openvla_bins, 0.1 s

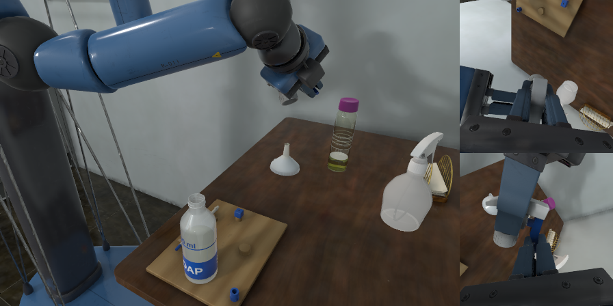R 149 -123 549, 50 19 84, 62 -76 -19, 9. L 105 -134 579, 26 95 -19, 38 8 92, 21. Base. Camera 444, 0 -88 -47

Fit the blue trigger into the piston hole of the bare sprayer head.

125 128 129 128 128 128 0 128 128 128 128 128 128 0 128 128 128
